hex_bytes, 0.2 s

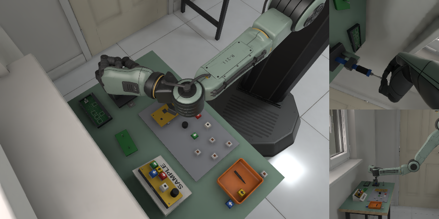R -155 517 435, -38 21 90, -92 -8 -37, 0, tips 22 45 129, 25 63 131, 8 54 78, -13 51 69. Camera 1492, -1 88 48, 100 2 0

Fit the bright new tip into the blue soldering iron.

84A7F5816800800800FEF800800800800800800800800800800800800
